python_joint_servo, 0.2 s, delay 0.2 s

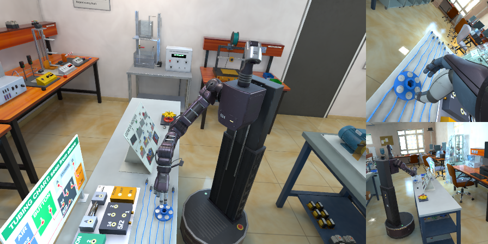R joints 45 8 -49 75 41 -64 -6, 556 66 95, 0 0 -100, 65 76 0, 45, tips 13 11 105, 20 68 105, 5 68 105, -8 34 56, -18 33 51. Torso joints 740. Base. Camera 934 577 868, -57 -65 -51, -78 61 9
arm.servo_j([0.782, 0.138, -0.849, 1.302, 0.712, -1.121, -0.100])
arm.gripper.move(0.045)
arm.move_thumb(0.013, 0.011, 0.105)
arm.move_index(0.020, 0.068, 0.105)
arm.move_middle(0.005, 0.068, 0.105)
arm.move_ring(-0.008, 0.034, 0.056)
arm.move_little(-0.018, 0.033, 0.051)
torso.move(0.740)
base.move(0.000, 0.000, 0.000)

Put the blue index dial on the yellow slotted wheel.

arm.servo_j([0.769, 0.116, -0.858, 1.238, 0.704, -1.067, -0.126])
arm.move_thumb(0.013, 0.010, 0.105)
